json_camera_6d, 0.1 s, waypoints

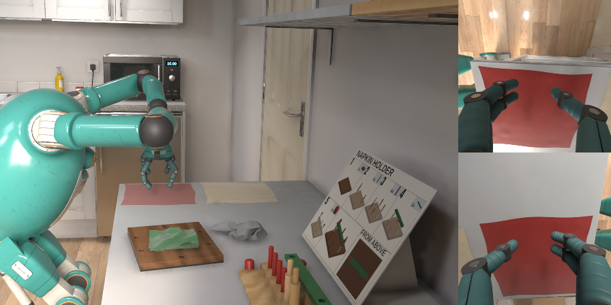R -237 107 1753, -2 97 23, -99 1 -11, 52, tips 0 -36 145, 12 34 147, -12 34 147. L -270 65 1945, -4 97 22, 99 0 16, 52, tips 0 35 145, 12 -34 147, -12 -34 146. Base. Camera 559, 3 -98 -22
{"right": {"position": [-0.237, 0.107, 1.753], "rotation": [0.110, 0.226, -0.968, -0.994, 0.007, -0.112], "gripper": 0.052, "thumb": [0.000, -0.036, 0.145], "index": [0.012, 0.034, 0.147], "middle": [-0.012, 0.034, 0.147]}, "left": {"position": [-0.270, 0.065, 1.945], "rotation": [-0.152, -0.226, 0.962, 0.988, 0.001, 0.156], "gripper": 0.052, "thumb": [0.000, 0.035, 0.145], "index": [0.012, -0.034, 0.147], "middle": [-0.012, -0.034, 0.146]}, "base": [0.000, 0.000, 0.000]}

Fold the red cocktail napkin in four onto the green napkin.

{"right": {"position": [-0.243, 0.129, 1.758], "rotation": [0.116, 0.227, -0.967, -0.993, 0.007, -0.117], "gripper": 0.053, "thumb": [0.000, -0.036, 0.145], "index": [0.012, 0.034, 0.147], "middle": [-0.012, 0.034, 0.146]}, "left": {"position": [-0.274, 0.088, 1.946], "rotation": [-0.152, -0.227, 0.962, 0.988, -0.014, 0.153], "gripper": 0.052, "thumb": [0.000, 0.035, 0.145], "index": [0.012, -0.034, 0.146], "middle": [-0.012, -0.034, 0.146]}, "base": [0.000, 0.000, 0.000]}
